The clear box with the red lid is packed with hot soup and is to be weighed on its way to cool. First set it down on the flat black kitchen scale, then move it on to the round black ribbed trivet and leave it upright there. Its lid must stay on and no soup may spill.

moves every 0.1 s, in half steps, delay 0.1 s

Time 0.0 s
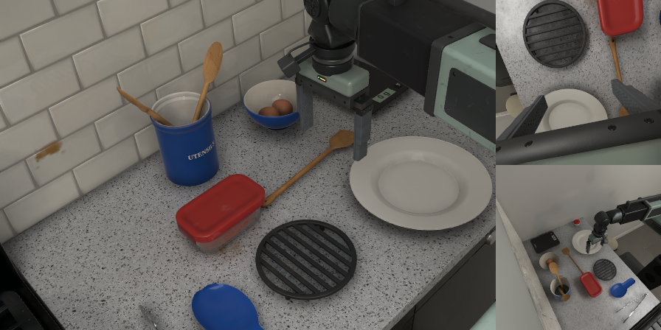C541 R524661447500600500434500575110e538594426

hold
R497500500498500501500
R490500500497500505500
R477498498493500511500
R466496497487500516500
R452492495483500520500
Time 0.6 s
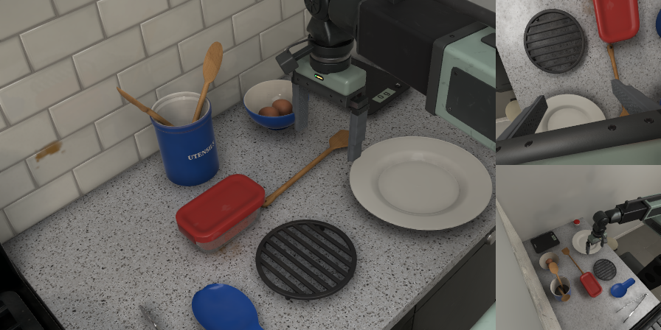C541 R521660446496600497434500575110e538594428

R442488496479500522500
R434482495478500526500
R428476495478500526500
R421472495478498526500
R411468496478498526500
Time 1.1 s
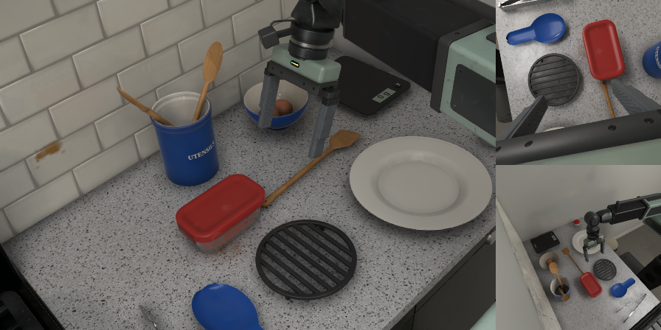C541 R503656445473593476433500575110e535594439

R405468495481500524500
R402470495483500520500
R407476497487500516500
R416484499493500511500
R439490498497500505500
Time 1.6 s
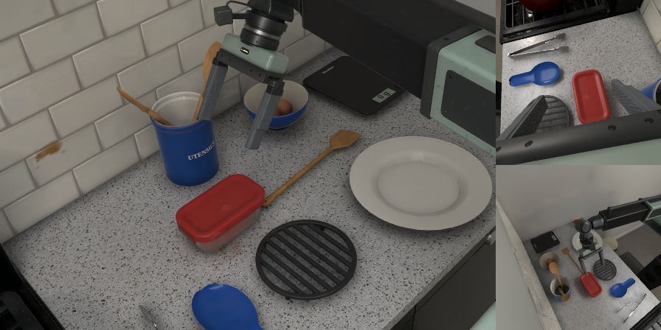C541 R477649444458582462433500574110e521594448

R460494499
R480498501
hold
hold
hold
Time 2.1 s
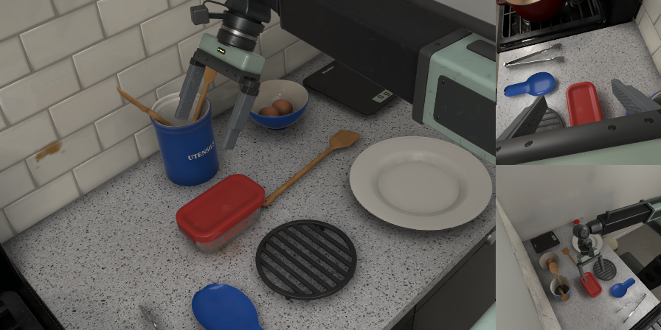C541 R470648443457581461433500574110e513594450

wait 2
R500506500e501508502
R500518500e501520502
R500534500e500532500
R500546500e499542498
R500554500e496544495
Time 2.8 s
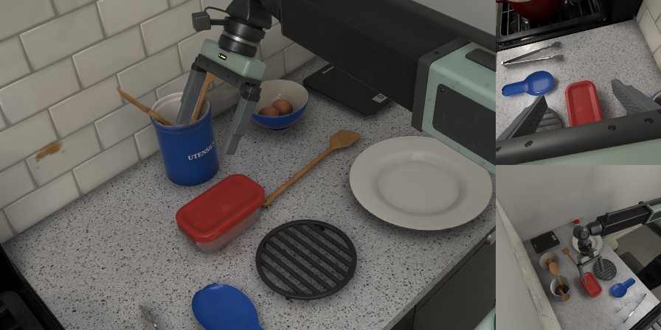C541 R470652443457581461433500574110e513597450

R500556500498500501500e496544495
R500550500e499544498
R500550500e500542500
R500548500e502542499
R500550500e499542498
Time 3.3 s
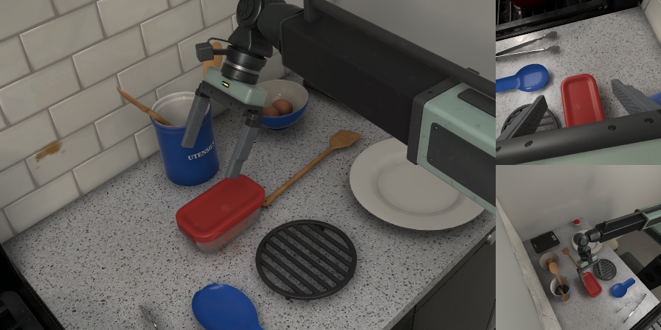C541 R470665443458582461433500574110e513610449

R500550500e500542497
R500552500e499542498
R500550500e500542497
R500550500e502542499
R500544500e503542500
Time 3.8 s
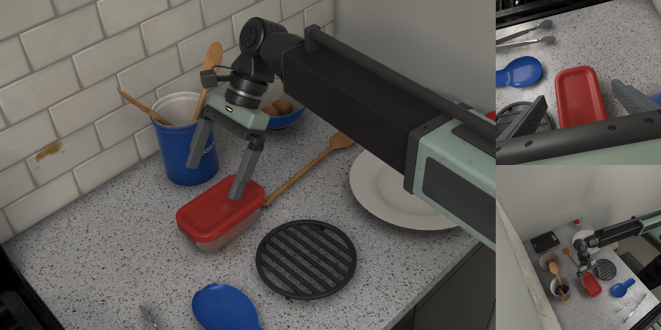C541 R469678443458582461433500574110e513623449

R500534500e507540505
R503520500e505524503
hold
R500498500
hold
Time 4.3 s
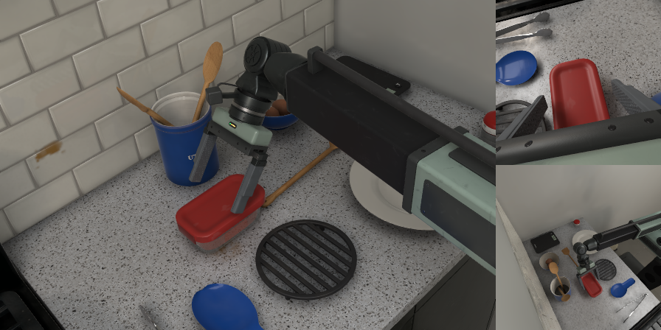C541 R470685443457581460433500574110e514631450

hold
hold
R494498487
R488498473
R492500478
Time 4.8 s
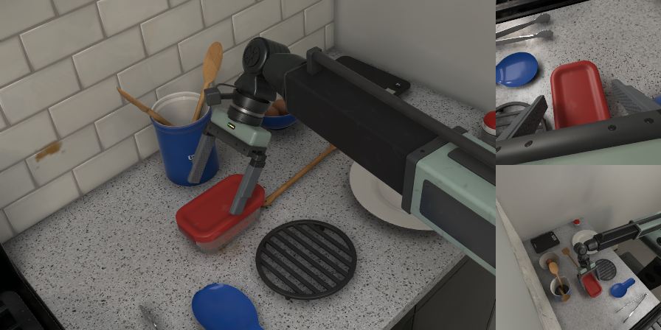C541 R469685442456581460433500574110e513631449

hold
R501498502500502500500
hold
R500500500
R500510500e499510498
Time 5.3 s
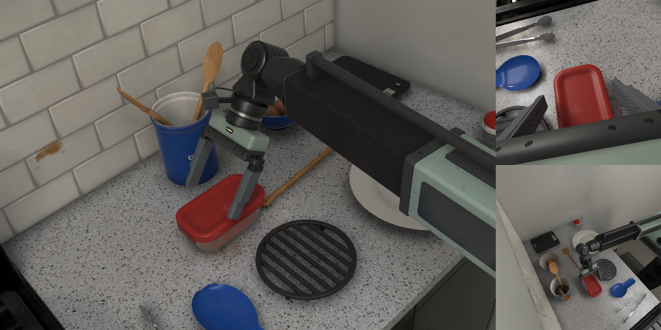C541 R468685440456581461433500575110e513631446

R500526500e500526500
R500542500e499538498
R500550500e497544497
R500552500e496544495
R500546500e499544498
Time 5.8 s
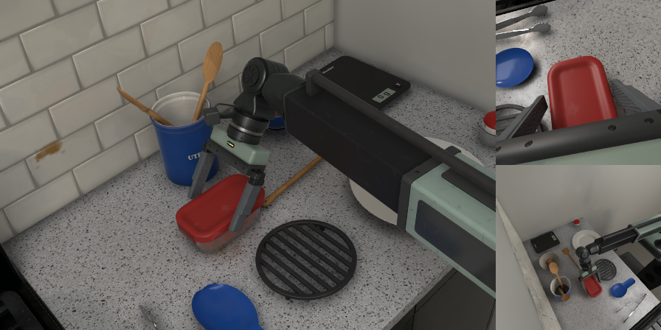C541 R468694440457581461433500575110e512638446

R500534500e503538503
R501516502e503518503
hold
hold
hold
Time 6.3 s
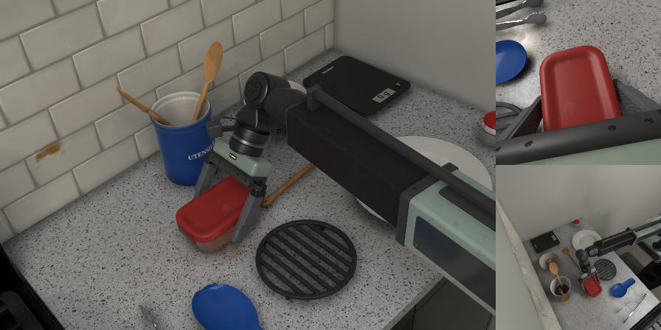C541 R468700440456581461433500575110e513646446

hold
R500500500500500500484
hold
hold
hold
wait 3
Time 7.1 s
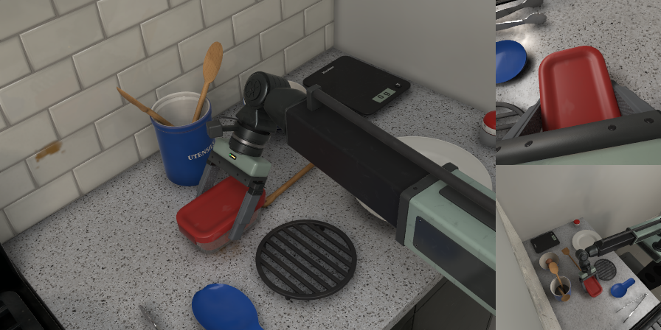C541 R468700440456581461433500575097e512646446

R500500500500500500495
hold
hold
R500494500
R500482500e500482500
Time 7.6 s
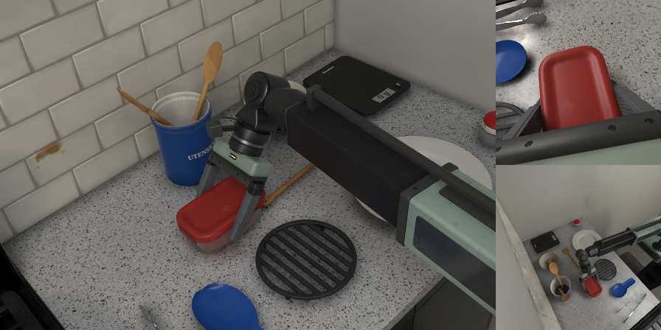C541 R468700440456581461433500575097e512646446

R502464499e500468500
R502454499e503458500
R500452500e501456502
R500460500e501464502
R500478500e500480500
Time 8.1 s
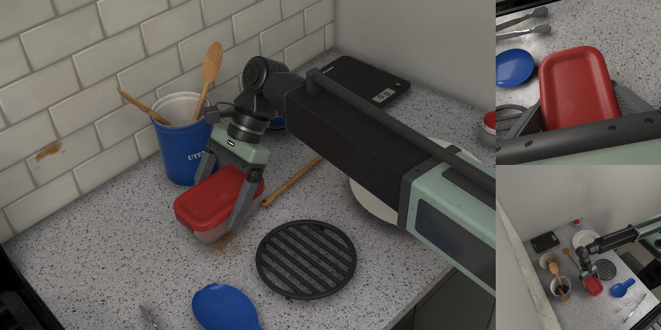C541 R468691440456581461433500575097e512637446

Re500496500
hold
hold
hold
R511500504500502500500
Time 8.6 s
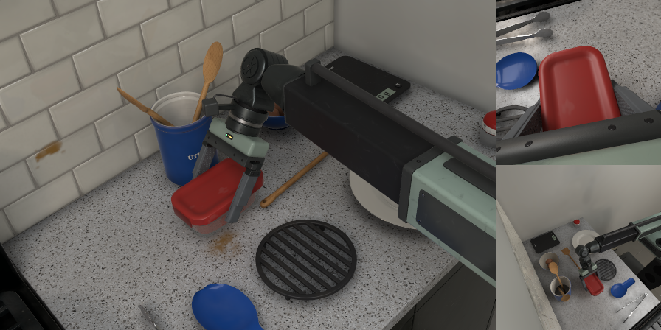C541 R468688440456581461433500575097e512634446

R525500508501506502500
R543498514501512502500
R561498520500516500500
R581500532500522500500
R593500540500526500500
